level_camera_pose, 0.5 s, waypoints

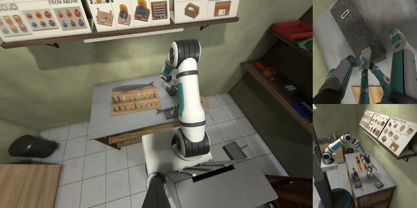R 150 804 679, 31 91 27, -82 40 -40, 3, tips 0 -9 146, 89 -29 145, 5 7 146, -7 7 146, -89 -29 145. Base. Head -14 59. Camera 897, 0 86 51, 100 0 0
R538701420531591527418540460003t500500500i500500500m500500500r500500500l500500500 B500500500 E500500

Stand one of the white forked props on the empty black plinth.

R543701422505599513410510457000t500509494m493493495r507493494
